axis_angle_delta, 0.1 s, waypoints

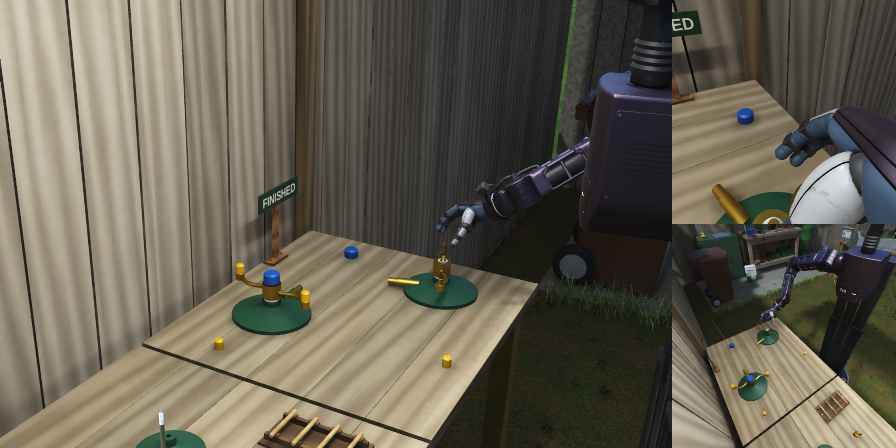R 376 -393 143, 55 30 -78, 49 -87 1, 64, tips 13 0 105, 20 73 105, 5 79 105, -8 33 55, -18 33 50. Base. Camera 185 1286 849, 24 -89 -38, -96 -27 3

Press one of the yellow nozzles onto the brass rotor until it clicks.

position: 2.2 6.9 1.0; rotation: -0.42 0.09 0.90 16.3; gripper: 3.7; thumb: 0.0 1.5 0.0; index: 0.0 -0.9 0.0; middle: 0.0 -1.3 0.0; ring: 0.0 0.0 0.1; little: 0.0 0.0 -0.1
base: 0.0 0.0 0.0
